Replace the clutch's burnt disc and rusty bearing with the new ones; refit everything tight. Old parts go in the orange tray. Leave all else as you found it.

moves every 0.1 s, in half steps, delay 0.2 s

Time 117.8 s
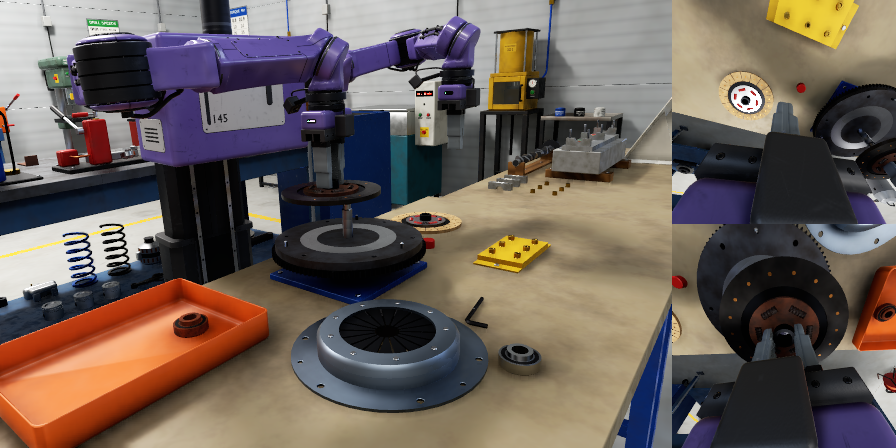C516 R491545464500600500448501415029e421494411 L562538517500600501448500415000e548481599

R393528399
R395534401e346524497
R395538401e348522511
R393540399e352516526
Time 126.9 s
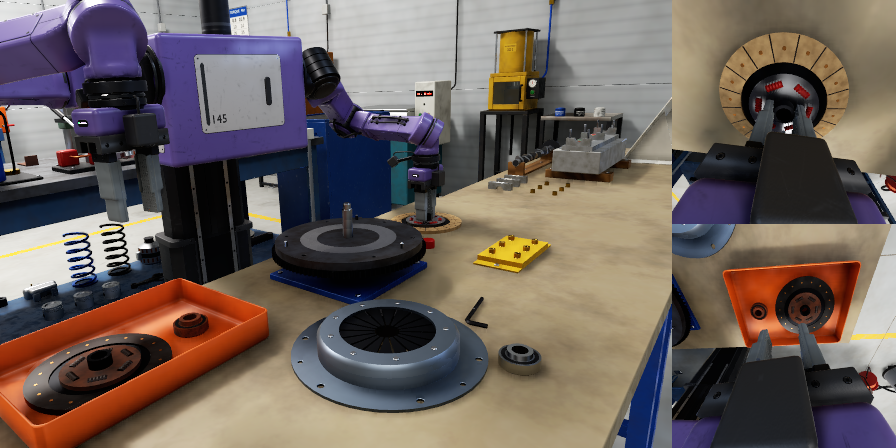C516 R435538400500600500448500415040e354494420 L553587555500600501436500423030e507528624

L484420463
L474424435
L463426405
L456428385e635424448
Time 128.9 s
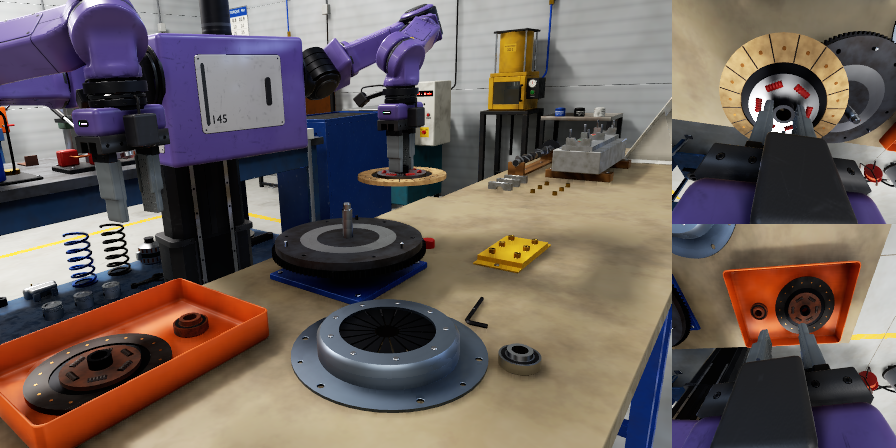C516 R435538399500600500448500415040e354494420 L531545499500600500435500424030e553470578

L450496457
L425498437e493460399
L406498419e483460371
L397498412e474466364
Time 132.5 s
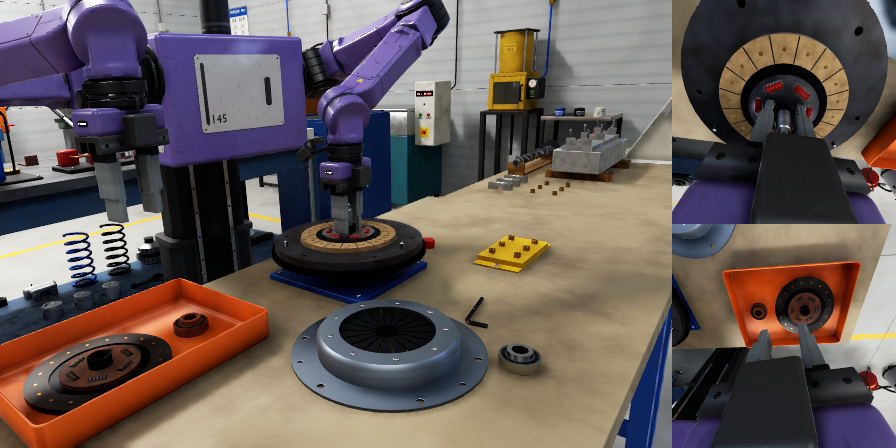C516 R435538399500600500448500415040e354495419 L502569474500600500435500424030e547469530

R561534478 L500502502
R589548466 L500494500
R614560458 L502466500
R625568454e621538457 L502432498e496466526
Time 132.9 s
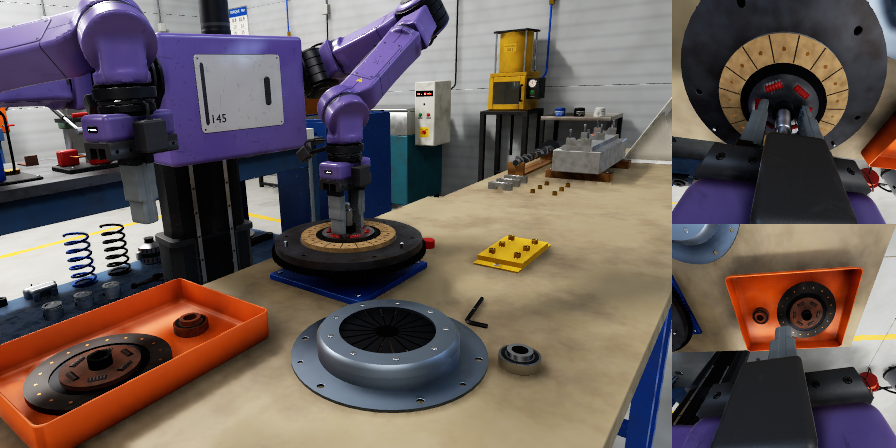C516 R442542397500600500448500415000e363497414 L502568475500600500435500424044e547468530

R632570453e629542467 L503402494e494456536
R632570453e635544478 L504394487500498500500e492456533
R634570451e639540491 L516422466500496500500e490474511
R632572451e643538504 L528460442502494500500e489496482
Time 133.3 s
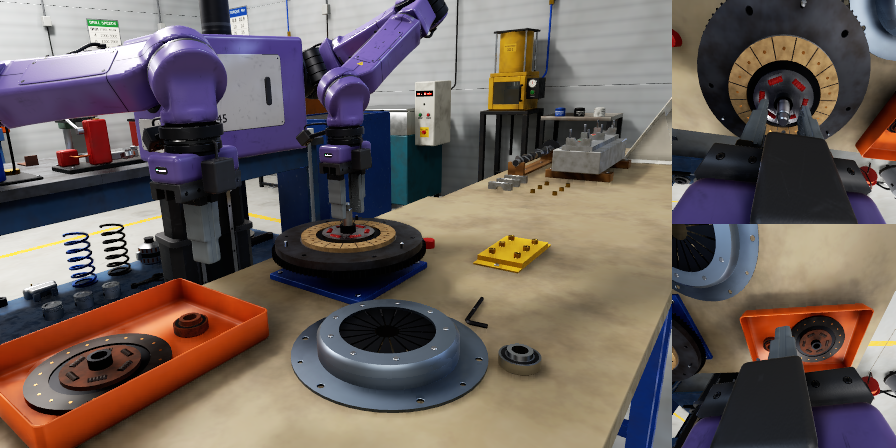C516 R461552389499600501448500415000e380502408 L503558474500600500435500424044e546463534

R628568452e641534518 L543492410502494500500e486518453
R617564457e635526529 L554508385502492500460e483534434
R588548468e608516530 L559526376500490500460e478548423
R558530479e575510525 L557544376498490500474e475562417
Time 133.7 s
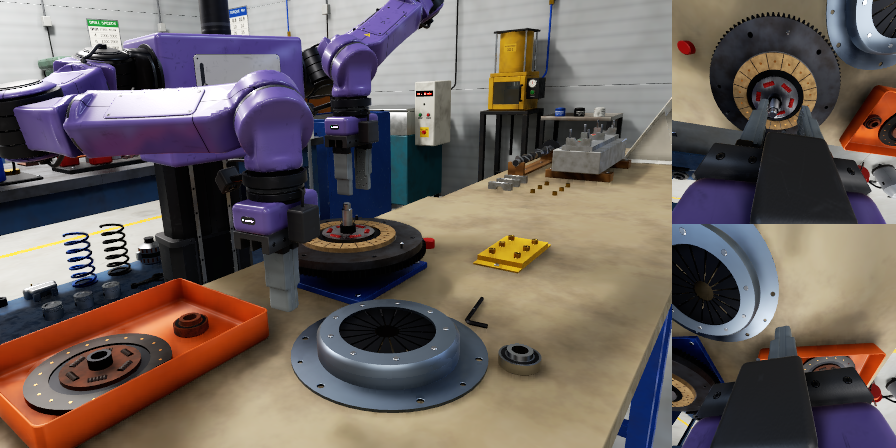C516 R485565381499600501448501415000e406509408 L507548465500600500438500422044e544461533

R530514489 L554566381498490500500e469576416
L551580387498492498500e462588414
L550586397498492498500e456594422
L546582406498492498500e448592433
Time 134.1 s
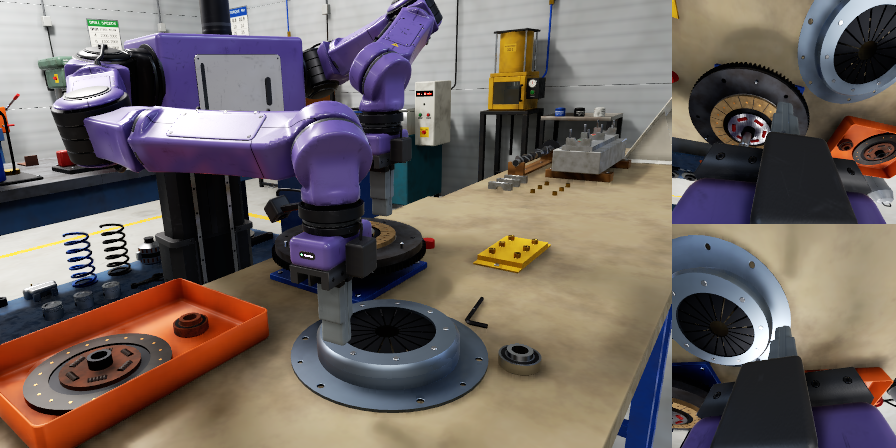C516 R497572376499600501448500415000e422511413 L517555443499600501443500418000e540472518

L534564429e454580450
L522544453496496499500e465556466
L512522476
L506510491
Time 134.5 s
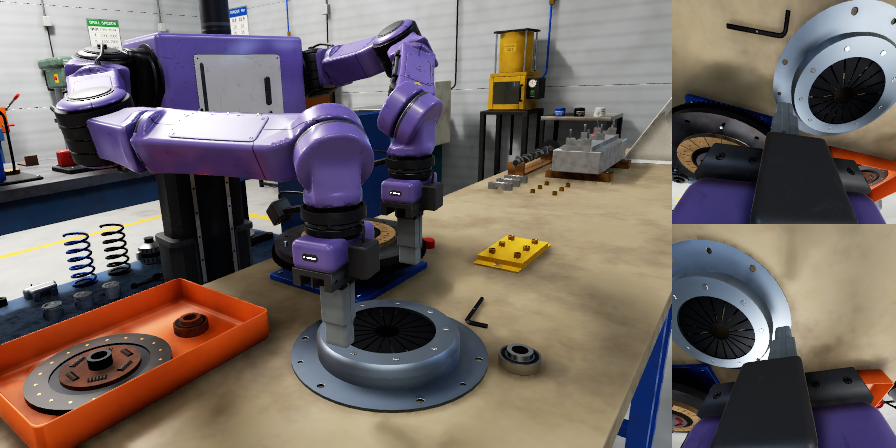C516 R498572376500600500448500415000e423511413 L526570424500600502447501415000e529491503

hold
hold
hold
hold
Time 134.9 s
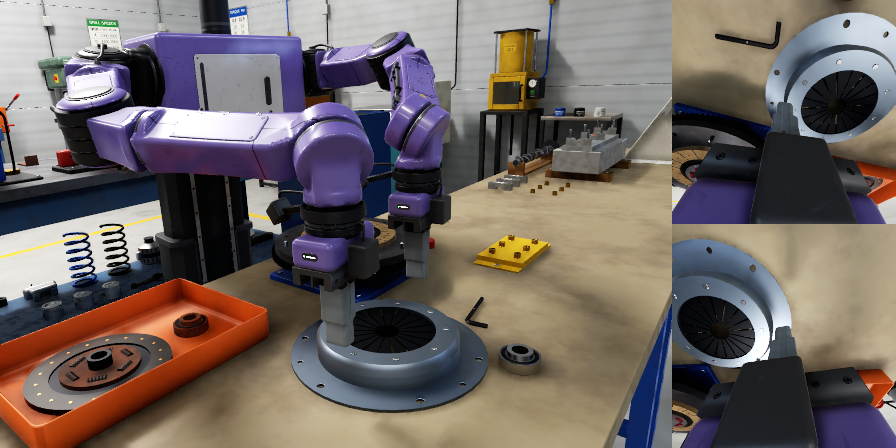C516 R498572376500600500448500415000e423511413 L527572423500600500447500415000e529492503

hold
hold
L500500500
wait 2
R504524511500502500500 L505524509500502500500
R509546520500504500500 L508548515
R509566520 L508566515
R506566511 L505566509500502500500
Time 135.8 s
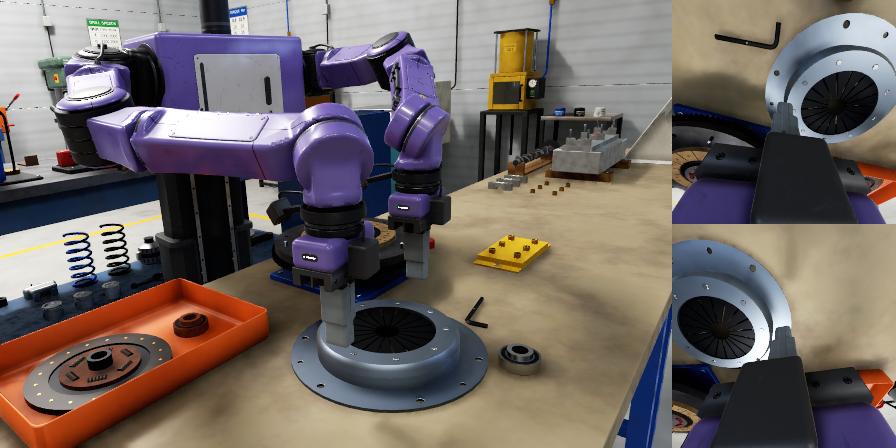C516 R498573376500600500447500415000e423511413 L527573423500600500447500415000e529492503

R502558502 L502556502
R500544500 L500544500
R501528504e505518509 L496526497
R505512507 L495514495
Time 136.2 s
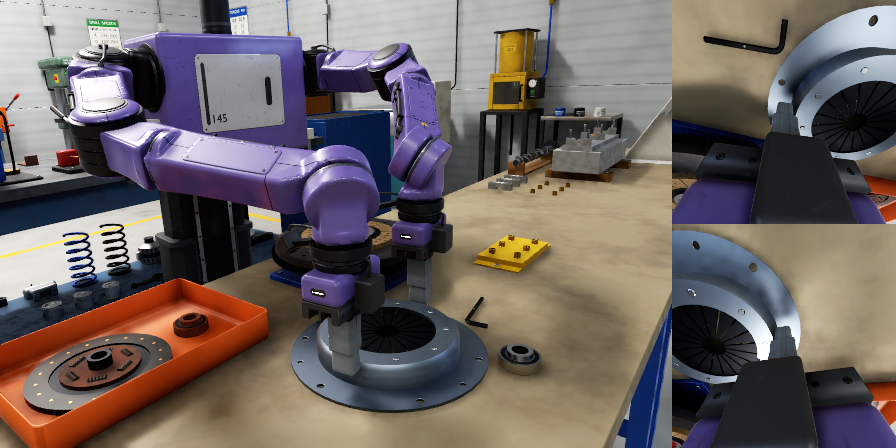C516 R499584379500600500446500416000e425515415 L528585425500600500446500416000e528498503

R506504511 L493504491
R508500513 L492500487
R508500513 L490500486
R510500516 L490500486
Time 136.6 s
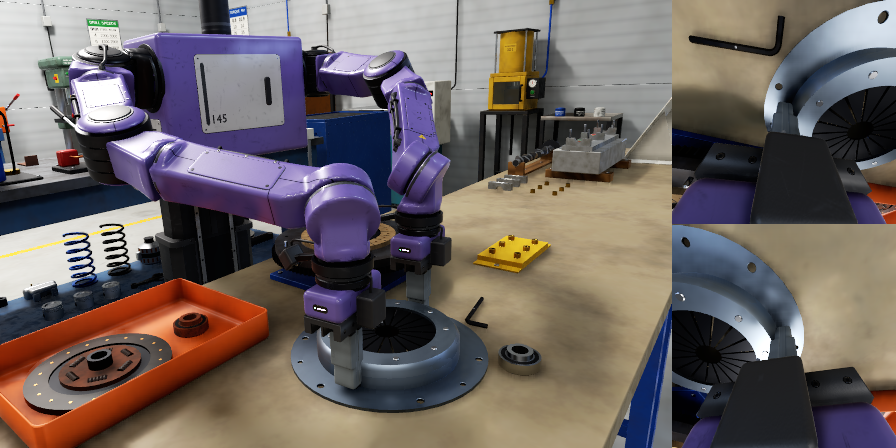C516 R500588380500600500446500416000e426517417 L528588424500600500446500416000e526501501

hold
R511500516502500498500
hold
hold
